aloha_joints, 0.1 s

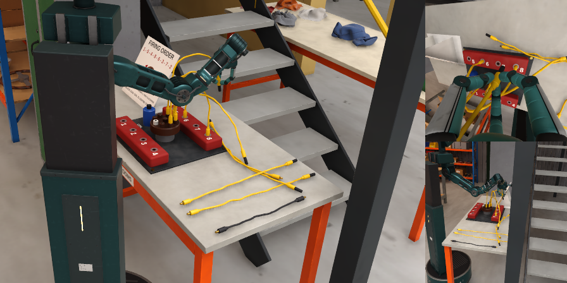R joints 66 56 78 60 -105 143, 425 -419 1140, 28 18 -94, -95 -11 -30, 11, tips 0 -13 151, 13 7 151, -12 7 151. Torso joints 707. Base. Camera -1489 -390 1952, 87 -1 -50, 2 -100 6
[1.144, 0.978, 1.362, 1.047, -1.835, 2.490, 0.07, 0.000, -0.013, 0.151, 0.013, 0.007, 0.151, -0.012, 0.007, 0.151, 0.707, 0.000, 0.000, 0.000]

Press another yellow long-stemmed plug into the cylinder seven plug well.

[1.077, 0.973, 1.214, 1.011, -1.783, 2.417, 0.09, 0.000, 0.010, 0.136, -0.016, -0.009, 0.128, 0.017, -0.010, 0.129, 0.707, 0.000, 0.000, 0.000]
